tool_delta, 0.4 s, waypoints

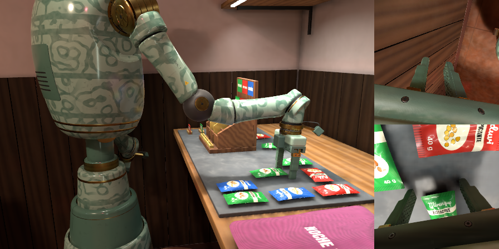R 302 353 879, -8 100 -1, 19 0 -98, 74. L -314 532 1348, -25 80 55, -5 56 -83, 26. Base. Camera 1179, 0 22 98, 100 2 0

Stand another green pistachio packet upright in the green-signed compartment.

R499499496500500500477 L500500500 B500500500
